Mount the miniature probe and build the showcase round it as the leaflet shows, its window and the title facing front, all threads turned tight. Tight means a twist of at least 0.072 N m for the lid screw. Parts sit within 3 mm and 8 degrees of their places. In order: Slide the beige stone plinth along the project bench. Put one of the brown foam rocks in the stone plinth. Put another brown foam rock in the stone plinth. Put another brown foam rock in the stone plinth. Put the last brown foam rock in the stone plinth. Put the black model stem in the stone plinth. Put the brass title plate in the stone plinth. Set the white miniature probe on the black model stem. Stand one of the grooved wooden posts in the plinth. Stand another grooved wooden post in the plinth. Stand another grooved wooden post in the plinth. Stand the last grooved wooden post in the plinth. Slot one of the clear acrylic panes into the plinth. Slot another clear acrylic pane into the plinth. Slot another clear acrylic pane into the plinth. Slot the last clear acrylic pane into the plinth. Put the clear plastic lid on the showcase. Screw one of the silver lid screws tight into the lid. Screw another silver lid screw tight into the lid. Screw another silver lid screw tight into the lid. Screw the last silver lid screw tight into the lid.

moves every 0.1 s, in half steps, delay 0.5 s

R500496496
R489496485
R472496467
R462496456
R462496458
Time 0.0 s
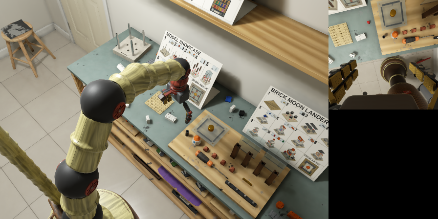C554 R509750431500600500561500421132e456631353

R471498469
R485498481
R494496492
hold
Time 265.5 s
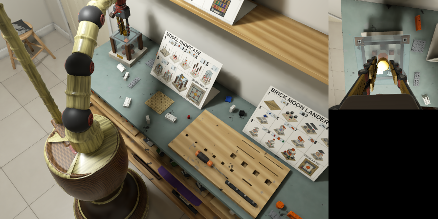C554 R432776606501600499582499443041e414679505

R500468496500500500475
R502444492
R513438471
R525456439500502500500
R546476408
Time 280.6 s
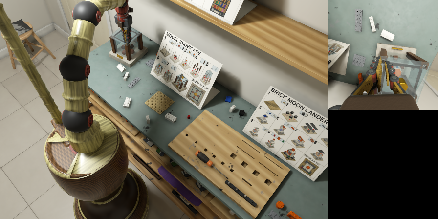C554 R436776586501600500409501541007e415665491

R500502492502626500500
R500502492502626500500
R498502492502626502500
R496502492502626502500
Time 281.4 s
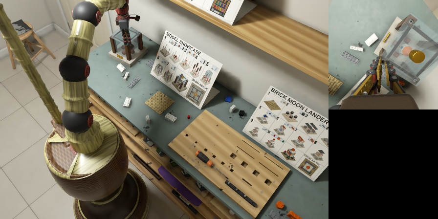C554 R437776584501600501520499598007e415664489

R492502500502626502500
R494500500502626502500
R494500502504626500500
R494500504504626500500
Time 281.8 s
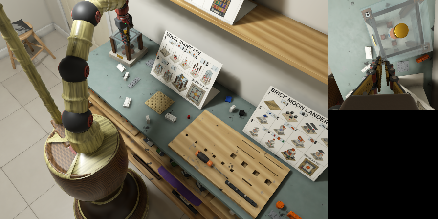C554 R436776583502600501589498545007e415664489

R496500504504626500500
R498500506504626502500
R500500506504626502500
R500500506504626500500
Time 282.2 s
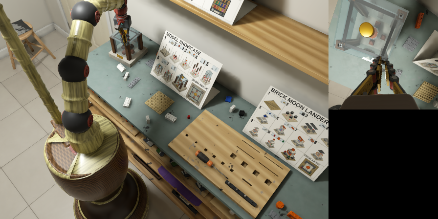C554 R435776583501600500591499458007e414664489

R502500506502626500500
R504500504502626500500
R504498504504626500500
R506494502504616500500
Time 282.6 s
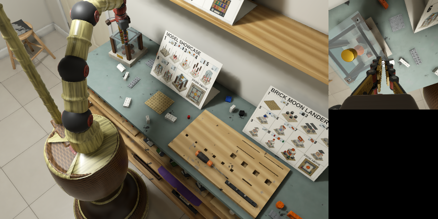C554 R434777584501600500524500403007e414664490

R504494500502576500500
hold
R500494498502506498500
hold
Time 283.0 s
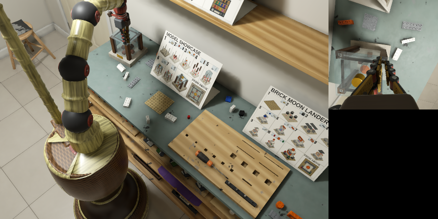C554 R434777586501600500439500421007e414665491

hold
R500494498500500500510
R500494498500500500507
hold
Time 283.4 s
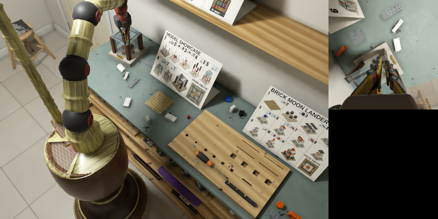C554 R435777586501600500411501455007e414665491

hold
hold
hold
R498496496500492500500
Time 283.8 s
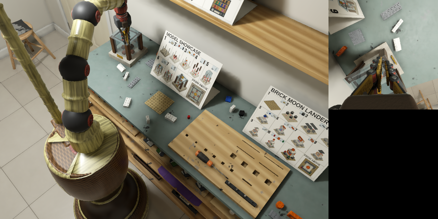C554 R435777586501600500410501456007e414665491

R498496494500450500500
R496496494500404500500
R494496492500380498500
R496496490500376498500
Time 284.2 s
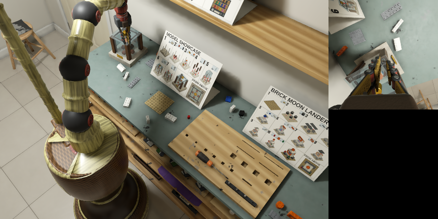C554 R435776587501600500410501456015e414665491

R498496490498376500500
R500496490498376500500
R500496492498376500500
R502496490500376498500
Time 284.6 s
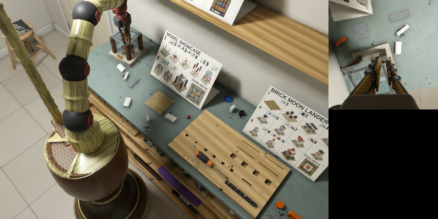C554 R434776586501600501439501421015e414664490

R504496490500374498500
R504496492498374500500
R504496494498376500500
R506498496498376498500
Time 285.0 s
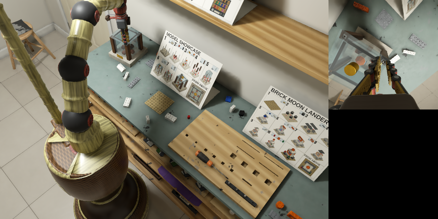C554 R434776585501600501524500403015e414664489

R506496496500376498500
R506496496498376498500
R506494498498376500500
R506496500498374500500
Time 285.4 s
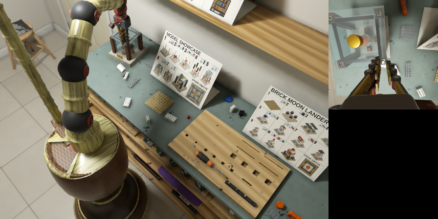C554 R435776584501600501591499459015e414663488

R506496504500374500500
R504496504500376498500
R500496504500376498500
R498496502500376498500
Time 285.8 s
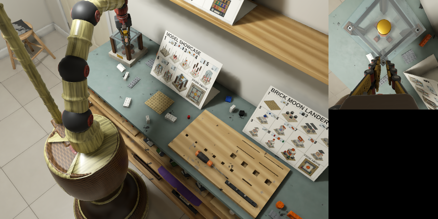C554 R436776584501600501589499545015e415663489

R498496502500376500500
R498498502498376500485
R496498502498376498500
R494498502500384498500
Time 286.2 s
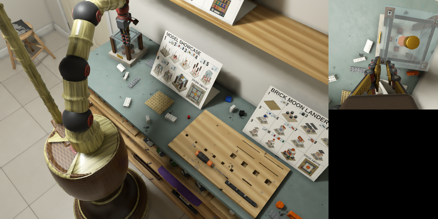C554 R437776585501600500520499598015e415664490

R496496500500424500500
hold
hold
hold
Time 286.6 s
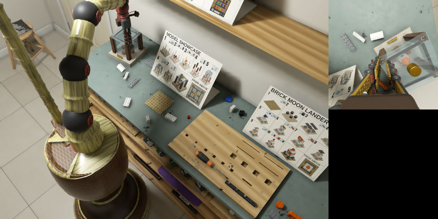C554 R437776586501600500436500577015e415665491

hold
hold
R502498496502550500500
R504498494502600500500
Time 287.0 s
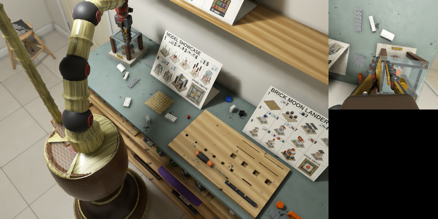C554 R436776587501600500409501542008e415665491

R504498492502622500500
R502498492502624500500
R500498490502624502500
R498498492502624502500
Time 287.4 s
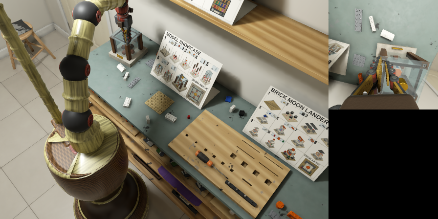C554 R436776586501600500410501544007e415665491

R498498492502624502500
R496498492502624500500
R494498494502624500500
R494498496502626502500
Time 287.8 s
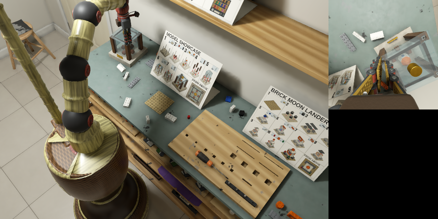C554 R437776585501600501477500597007e415664490

R492498498502626502500
R492498498502624502500
R492498500502624502500
R494498502504624502500
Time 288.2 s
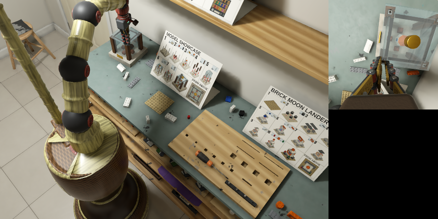C554 R437777584502600501561498579007e415664489

R494498504504624500500
R496498504504624500500
R498498506502624502500
R498498506504626500500
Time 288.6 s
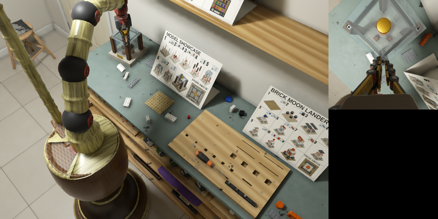C554 R435777583501600500600499501007e414664489

R500498506504626500500
R502498506504624500500
R504498506502624500500
R504498504502626498500
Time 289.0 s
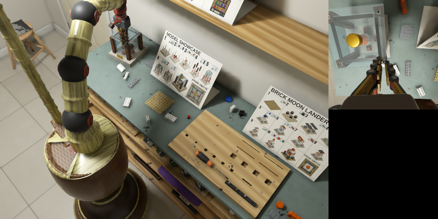C554 R434777584501600500564499423007e414664489

R506498504502626498500
R506498502502616498510
R504498500502576498507
hold
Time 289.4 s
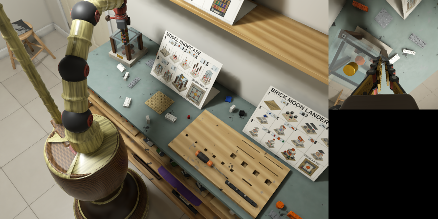C554 R434777585500600500479500402007e414665490

hold
hold
hold
R498500496
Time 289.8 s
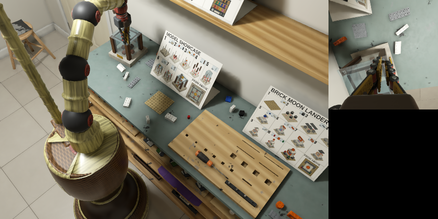C554 R434777586500600500413500450007e415665491

hold
hold
R496496494500450500500
R494494492500400498500
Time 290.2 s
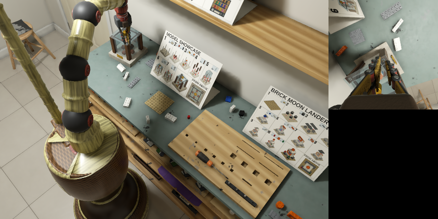C554 R435776587501600501410501456014e415665491

R492494490500376498500
R494494490498374498500
R496496490498374500500
R500496490498376500500
R502496490500376500500
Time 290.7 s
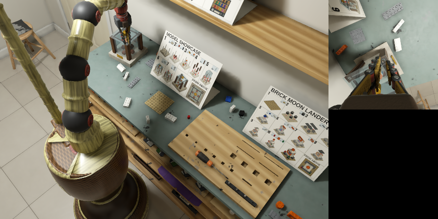C554 R435776586501600501423501437014e414665490

R502494490500376500500
R502494490498376498500
R504496492498376498500
R504498494498374498500
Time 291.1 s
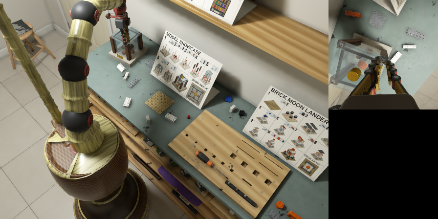C554 R434776585501600501502501400014e414664489

R506498494498374500500
R508496496498376500500
R508496498500376500500
R506496500500376498500
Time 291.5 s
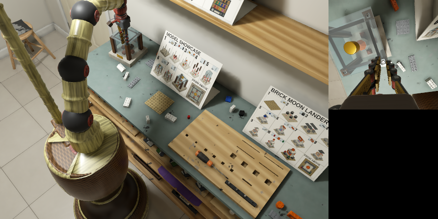C554 R434776584501600501579499439014e414663488

R504496500500376498500
R504496502498376498500
R504496502498376498500
R502496504500376500500
